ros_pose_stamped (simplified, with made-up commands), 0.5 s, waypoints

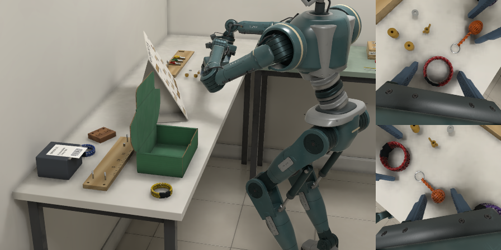R 623 -112 822, 5 36 -93, 99 -15 0, 58. L 554 18 818, 39 -26 -88, -54 -84 0, 94. Base. Camera -1121 1976 1739, 62 -66 -41, -73 -68 0
right_pose: {position: {x: 0.6228, y: -0.1115, z: 0.8221}, orientation: {x: -0.745, y: -0.641, z: -0.139, w: 0.120}}
right_gripper: {position: 0.0577}
left_pose: {position: {x: 0.5541, y: 0.0178, z: 0.8177}, orientation: {x: 0.931, y: -0.275, z: 0.231, w: 0.069}}
left_gripper: {position: 0.0940}
base: {forward: 0.0000, left: 0.0000, turn_left: 0.000}

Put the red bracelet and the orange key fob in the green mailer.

right_pose: {position: {x: 0.6230, y: -0.1117, z: 0.8220}, orientation: {x: -0.745, y: -0.641, z: -0.139, w: 0.120}}
right_gripper: {position: 0.0247}
left_pose: {position: {x: 0.5544, y: 0.0180, z: 0.8175}, orientation: {x: 0.931, y: -0.275, z: 0.231, w: 0.069}}
left_gripper: {position: 0.0590}
base: {forward: 0.0000, left: 0.0001, turn_left: 0.000}
